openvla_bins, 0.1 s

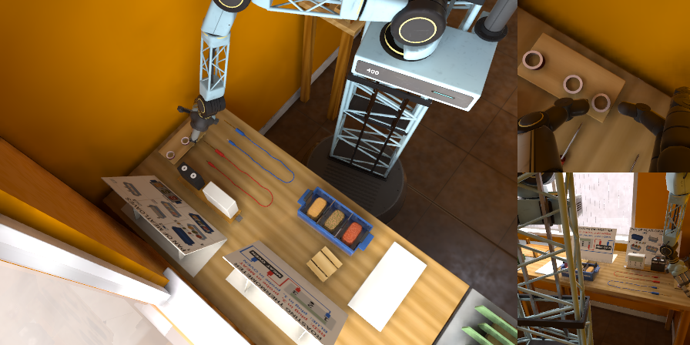R -271 -191 1719, -35 23 91, 22 -92 32, 44, tips 0 -35 158, 30 120 161, 0 33 160, -30 125 157. Base. Camera 1526, -6 -39 -92

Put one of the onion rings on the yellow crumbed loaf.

128 129 129 128 128 128 75 128 128 128 128 128 128 128 128 128 128 128 128 128 128 128
